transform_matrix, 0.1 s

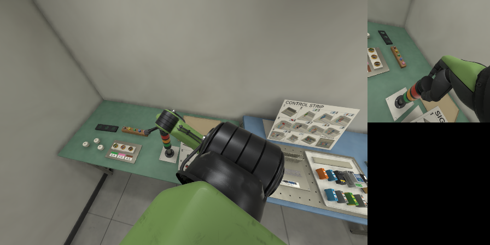R 403 -276 350, 0 0 -100, 84 -55 0, 29, tips 14 16 124, 14 76 125, 6 45 63, -10 43 55. Base. Head -52 54. Camera 95 -58 905, 36 -46 -81, -79 -61 0
matrix: 0.547 0.837 0.004 0.403 0.837 -0.547 0.000 -0.276 0.002 0.003 -1.000 0.350; gripper: 0.029; thumb: 0.014 0.016 0.124; index: 0.014 0.076 0.125; middle: 0.006 0.045 0.063; ring: -0.010 0.043 0.055
base: 0.000 0.000 0.000
head: -0.909 0.942

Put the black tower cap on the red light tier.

matrix: 0.533 0.846 0.003 0.404 0.846 -0.533 0.001 -0.274 0.003 0.003 -1.000 0.345; gripper: 0.013; thumb: 0.016 0.032 0.122; index: 0.016 0.060 0.123; middle: 0.006 0.044 0.063; ring: -0.010 0.043 0.056
head: -0.906 0.942
